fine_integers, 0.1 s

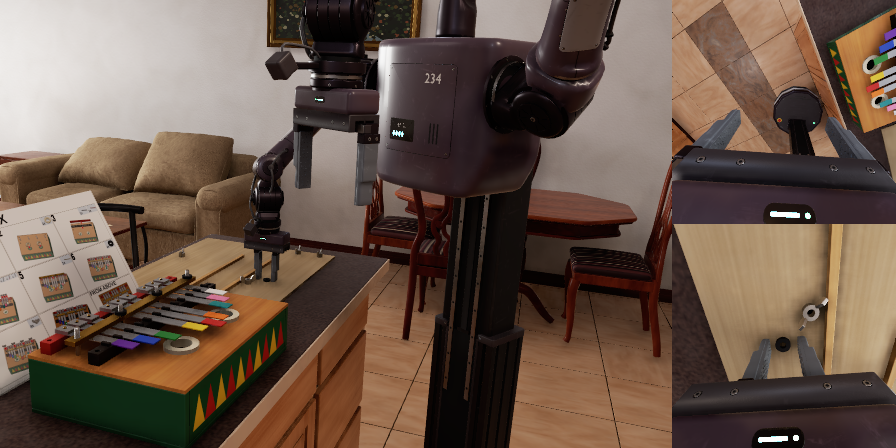R 108 -525 23, 0 0 -100, 54 -84 0, 34. L 478 184 410, 0 0 -100, 0 -100 0, 110. Base. Camera 956 774 548, -62 -75 -24, -78 63 5
10785,-52517,2287,-30127,-8799,-18,3385,47771,18435,41032,-31396,-5,37,11000,0,0,0

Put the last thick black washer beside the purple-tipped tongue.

10620,-52520,2153,-30147,-8785,-12,3385,47718,18475,41067,-31410,-3,43,11000,8,-1,2
